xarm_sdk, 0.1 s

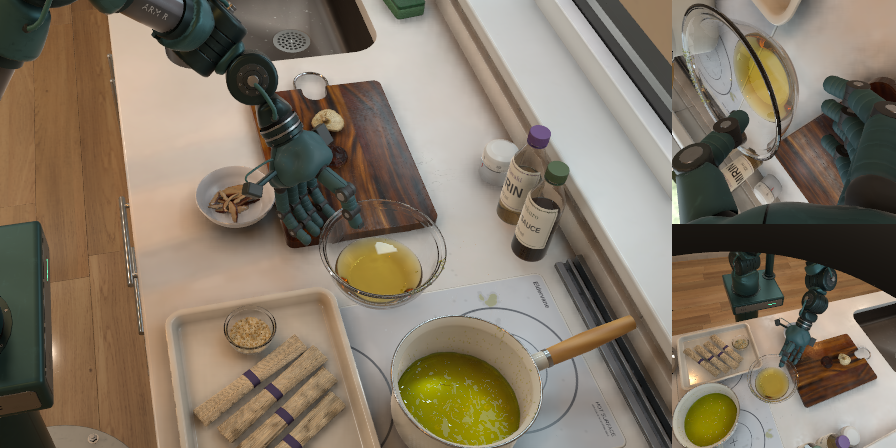R 601 2 75, 40 -52 -75, -46 59 -66, 77, tips 0 -44 144, 35 42 146, 12 44 147, -12 58 146, -35 49 147. Camera 357 -766 999, 20 62 -76, 97 -24 6
arm.set_servo_cartesian([601.3, 2.4, 75.0, -138.7, -0.2, -142.0])
arm.set_gripper_position(520)
arm.move_thumb(0.0, -44.5, 144.1)
arm.move_index(34.5, 42.2, 146.3)
arm.move_middle(11.5, 43.6, 146.7)
arm.move_ring(-11.5, 58.3, 146.2)
arm.move_little(-34.5, 49.1, 146.7)

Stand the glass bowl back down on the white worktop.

arm.set_servo_cartesian([594.5, 12.3, 108.6, -138.6, -0.3, -142.0])
arm.set_gripper_position(501)
arm.move_thumb(0.0, -44.7, 144.1)
arm.move_index(34.5, 42.6, 146.3)
arm.move_middle(11.5, 43.8, 146.7)
arm.move_ring(-11.5, 48.9, 146.7)
arm.move_little(-34.5, 43.5, 146.7)
